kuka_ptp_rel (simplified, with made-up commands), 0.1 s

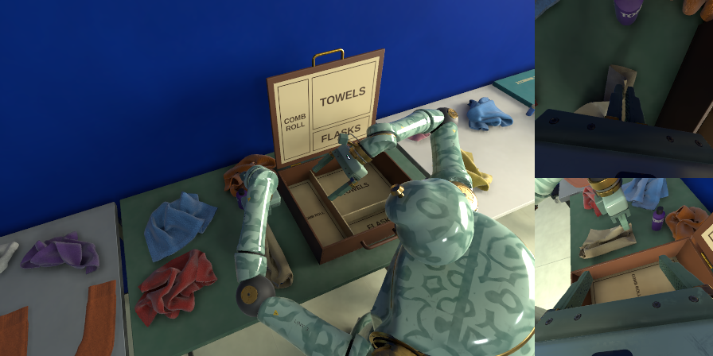R joints 126 75 -84 141 -103 63 6, 464 -163 201, 50 59 -64, 76 -65 0, 110. L joints 102 4 -68 73 118 -128 75, 609 -17 91, 13 -7 -99, -56 -83 -1, 7. Torso joints 157. Base. Camera 252 423 924, 39 -53 -75, -84 -55 -5

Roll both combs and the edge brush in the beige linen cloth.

L: PTP_REL {A1 -0.55, A2 -0.45, A3 -0.02, A4 0.46, A5 -0.33, A6 0.83, A7 0.47}
L: GRIP(7.7)
